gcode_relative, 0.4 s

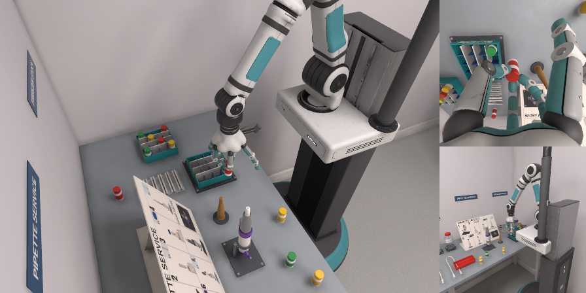R 424 49 153, 0 1 -100, 81 58 1, 20, tips 0 -18 146, 93 -30 143, 10 15 147, -11 14 146, -90 -29 145. Base. Camera 730 696 947, -27 -65 -71, -92 39 0

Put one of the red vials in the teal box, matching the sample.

G91 G1 X68.6 Y-50.7 Z-12.2 A-0.4 B-0.2 C-10.3 S5.2
M100 (index) -1.1 -0.5 0.4
M100 (little) 0.7 1.0 -0.2
